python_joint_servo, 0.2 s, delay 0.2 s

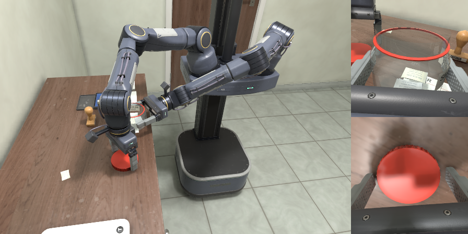R joints 54 62 55 51 -66 79 -136, 540 -544 20, 0 0 -100, -82 -57 0, 102. L joints -41 103 39 57 -14 -36 136, 383 -505 63, 41 -91 -9, -91 -42 0, 95. Torso joints 523. Camera 1092 -479 630, -76 15 -63, 16 99 3
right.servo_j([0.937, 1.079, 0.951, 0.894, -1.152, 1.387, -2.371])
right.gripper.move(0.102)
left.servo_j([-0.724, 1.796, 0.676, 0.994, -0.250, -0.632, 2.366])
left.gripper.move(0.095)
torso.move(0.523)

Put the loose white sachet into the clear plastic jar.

right.servo_j([0.936, 0.953, 0.811, 1.047, -1.435, 1.125, -2.054])
left.servo_j([-0.724, 1.796, 0.677, 0.993, -0.250, -0.632, 2.366])
left.gripper.move(0.086)
